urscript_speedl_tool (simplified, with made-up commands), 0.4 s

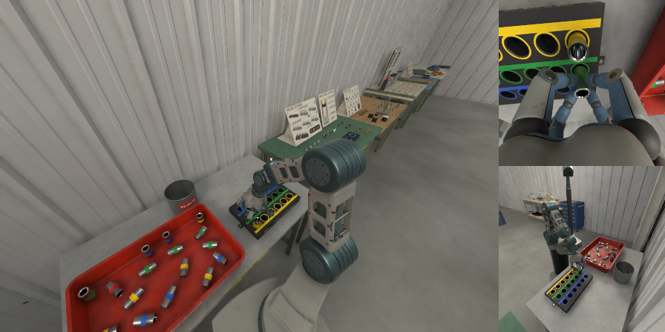R -2 668 495, -24 96 17, -96 -25 8, 25, tips 0 -22 157, 22 0 157, 0 23 158, -22 0 157. Base. Camera 1560, 0 63 78, 100 0 0

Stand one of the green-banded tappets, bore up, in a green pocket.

speedl(in_tool([0.006, -0.011, 0.046, 0.00, 0.00, 0.00]), a=5)
rq_move(239)
set_thumb([0.000, -0.019, 0.011])
set_index([0.024, 0.000, 0.014])
set_middle([0.000, 0.027, 0.017])
set_ring([-0.024, 0.000, 0.014])
set_base([0.000, 0.000, 0.000])
